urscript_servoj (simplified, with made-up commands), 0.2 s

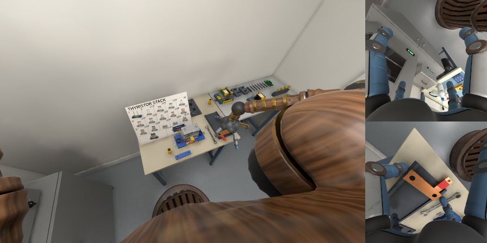R joints 85 91 -133 118 68 -52 -49, 413 -510 24, -1 1 -100, 1 100 1, 125, tips 0 -72 179, 145 0 159, 0 72 179, -146 0 157. L joints 7 110 59 143 -126 -91 -66, 128 524 515, 0 0 -100, 0 -100 0, 195, tips 0 110 179, 110 0 179, 0 -110 179, -110 0 179. Torso joints 475. Base. Head -22 55. Camera 102 -30 848, 53 -21 -82, -38 -93 0
right: servoj([1.4917, 1.5954, -2.3246, 2.0666, 1.1828, -0.9108, -0.8603])
right: rq_move(92)
right: set_thumb([0.000, -0.072, 0.179])
right: set_index([0.145, 0.000, 0.159])
right: set_middle([0.000, 0.072, 0.179])
right: set_ring([-0.146, 0.000, 0.157])
left: servoj([0.1192, 1.9237, 1.0333, 2.4916, -2.2044, -1.5875, -1.1439])
left: rq_move(0)
left: set_thumb([0.000, 0.110, 0.179])
left: set_index([0.110, 0.000, 0.179])
left: set_middle([0.000, -0.110, 0.179])
left: set_ring([-0.110, 0.000, 0.179])
set_torso([0.475])
set_base([0.000, 0.000, 0.0000])
set_head([-0.3848, 0.9583])

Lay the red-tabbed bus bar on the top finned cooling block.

right: servoj([1.4958, 1.5810, -2.3232, 2.0671, 1.1563, -0.9243, -0.8473])
right: set_index([0.146, 0.000, 0.158])
left: servoj([0.1205, 1.9219, 1.0391, 2.4939, -2.1992, -1.5850, -1.1445])
set_torso([0.476])
set_base([0.000, 0.000, 0.0004])
set_head([-0.3832, 0.9588])
